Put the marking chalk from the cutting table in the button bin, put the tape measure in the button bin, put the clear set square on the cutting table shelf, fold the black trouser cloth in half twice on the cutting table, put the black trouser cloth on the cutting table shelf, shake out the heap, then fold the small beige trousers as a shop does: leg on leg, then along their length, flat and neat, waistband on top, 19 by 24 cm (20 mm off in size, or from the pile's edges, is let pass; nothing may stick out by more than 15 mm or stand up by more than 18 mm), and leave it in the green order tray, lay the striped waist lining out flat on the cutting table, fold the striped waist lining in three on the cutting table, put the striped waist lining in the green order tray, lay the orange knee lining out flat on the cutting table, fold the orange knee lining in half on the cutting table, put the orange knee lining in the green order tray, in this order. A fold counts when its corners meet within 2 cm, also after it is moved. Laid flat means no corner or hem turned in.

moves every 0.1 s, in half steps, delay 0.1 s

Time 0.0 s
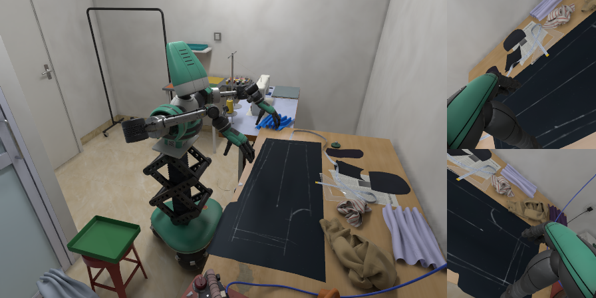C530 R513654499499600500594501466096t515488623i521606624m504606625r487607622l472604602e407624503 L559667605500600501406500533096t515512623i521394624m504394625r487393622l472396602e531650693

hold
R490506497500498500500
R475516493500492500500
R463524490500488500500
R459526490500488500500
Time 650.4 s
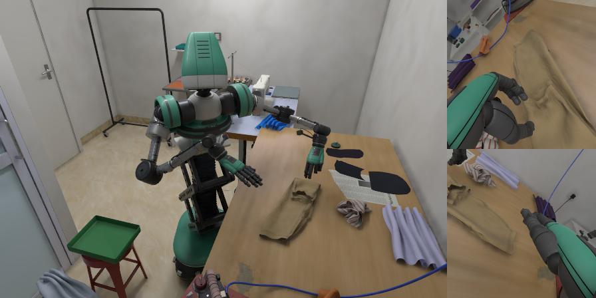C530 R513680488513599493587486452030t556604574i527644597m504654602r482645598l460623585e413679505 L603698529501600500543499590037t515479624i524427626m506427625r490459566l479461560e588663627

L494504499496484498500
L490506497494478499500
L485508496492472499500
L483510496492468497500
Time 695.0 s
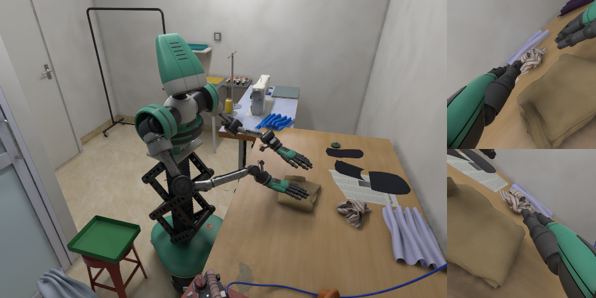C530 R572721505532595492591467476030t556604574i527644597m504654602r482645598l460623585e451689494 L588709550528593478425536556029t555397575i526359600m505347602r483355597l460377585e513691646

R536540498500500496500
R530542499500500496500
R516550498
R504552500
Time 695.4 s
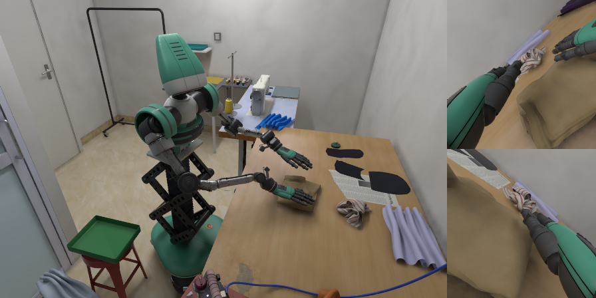C530 R579729505533594491591465476030t556604574i527644597m504654602r482645598l460623585e457688499 L588709550528593478425536556029t555397575i526359600m505347602r483355597l460377585e513691646

R498546500
R498532500
R500516500
R500504500
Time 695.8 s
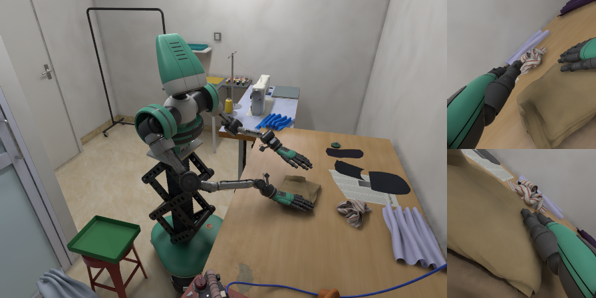C530 R580738505534594491591465476030t556604574i527644597m504654602r482645598l460623585e457689503 L588709550528593478425536556029t555397575i526359600m505347602r483355597l460377585e513691646

hold
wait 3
R500502500
R500506500
hold
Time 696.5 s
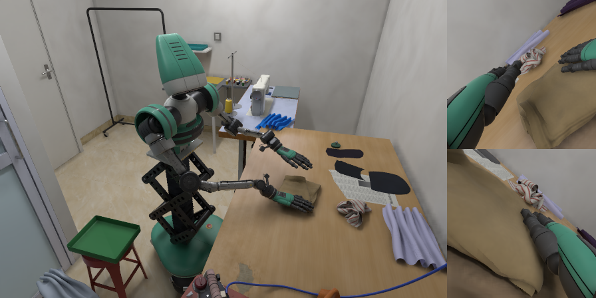C530 R580739505534594491591465476030t556604574i527644597m504654602r482645598l460623585e458690503 L588709550528593478425536556029t555397575i526359600m505347602r483355597l460377585e513691646

hold
hold
R500502500
R500504500
R500504500
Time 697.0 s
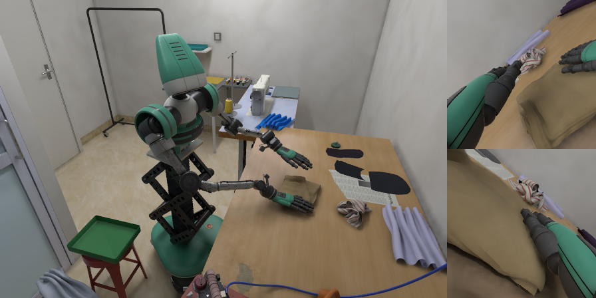C530 R580740505534594491591465476030t556604574i527644597m504654602r482645598l460623585e458690503 L588709550528593478425536556029t555397575i526359600m505347602r483355597l460377585e513691646

hold
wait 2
R500502500i500499500
R500506500
hold
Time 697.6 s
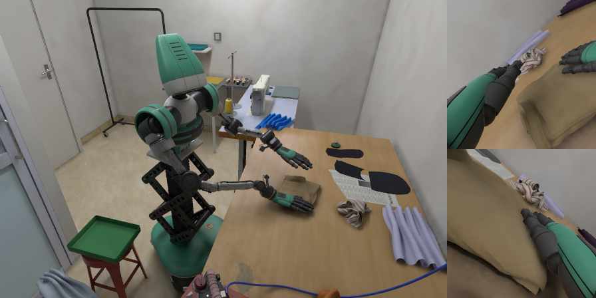C530 R580740505534594491590465476030t556604574i527644596m504654602r482645598l460623585e458690504 L588709550528593478425536556029t555397575i526359600m505347602r483355597l460377585e513691646

Ri500499501
Rm500499501
hold
Ri500499502
R498502500
R498504500
R500506500500500500500
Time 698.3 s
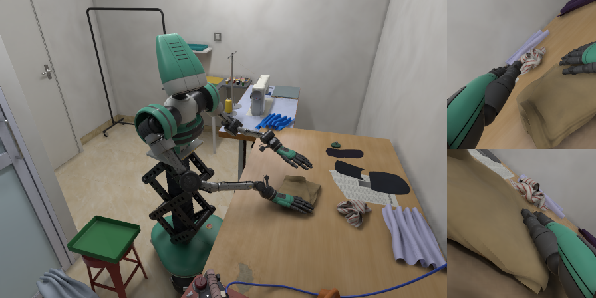C530 R580741505534594491590465476030t556604574i527644596m505654602r482645598l460623585e458690504 L588709550528593478425536556029t555397575i526359600m505347602r483355597l460377585e513691646

hold
hold
hold
Ri500499501
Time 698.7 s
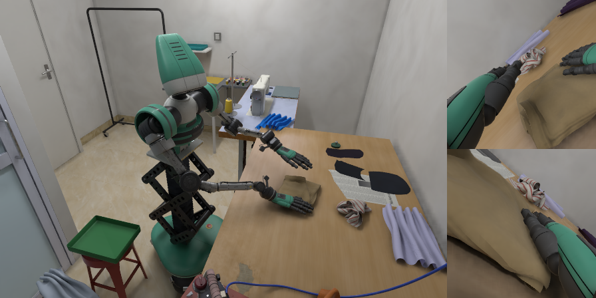C530 R580741505535593491590464476029t556604574i527643597m505654602r482645598l460623585e458690504 L587709550528593478425536556029t555397575i526359600m505347602r483355597l460377585e513691646

Rm499499501
R500504500
R500506500t500499501
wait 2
Rm500499501
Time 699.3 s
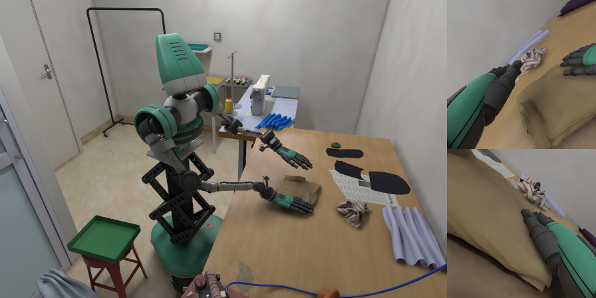C530 R580742505535593491590464476029t555604574i527643597m504653602r482645597l460623585e458690504 L587709550528593478425536556029t555397575i526359600m505347602r483355597l460377585e513691646

R500504498
R500506498
R500506500
hold
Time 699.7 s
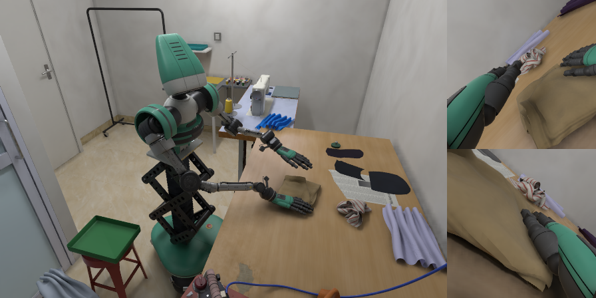C530 R580742505535593491590464476030t556604575i527643597m504653602r482645597l460623585e458690504 L587708550528593478425536556029t555397575i526359600m505347602r483355597l460377585e513691646

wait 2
R498496500 L500504500
R498486500t500501500 L500508500
R500474500 L500512500
R502462500m500501500 L500516500
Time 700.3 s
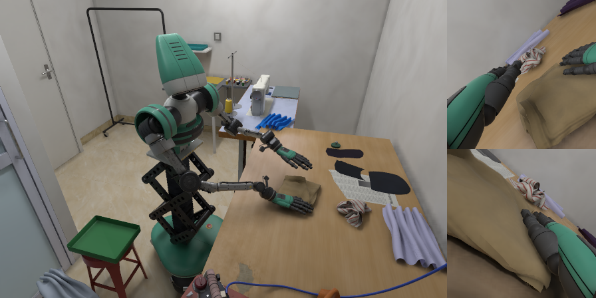C530 R580741505535593491590464476029t556604575i527643597m504653602r482645597l460623585e457690504 L588709550528593478425536556029t555397575i526358600m505347602r483355597l460377585e512691646

R500456500t501500500i500500499 L500518500
R498456500t501500500i500501499 L500518500
R486470505m500500499e488500481 L498516500
R475484513500498500500t501500500m500501498 L498516500
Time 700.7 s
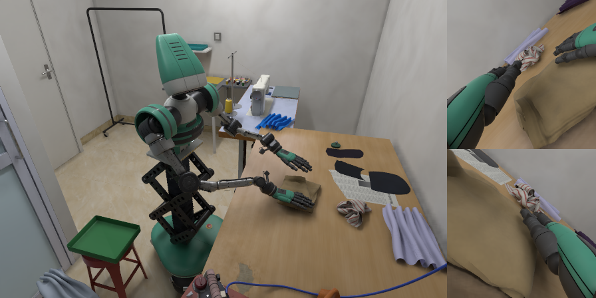C530 R580734505534594491590465476030t556604574i527642598m504654602r482645597l460623585e457689501 L588713550528593478425536556029t555397575i526358600m505347602r483355597l460377585e511691646

R468494517500496500500 L500516500
R464498518500496500500t499500500m500501498 L500516500
R464500518500496500500t497501500m500502497 L500516500
R464500520500496500500t496501500 L500518500
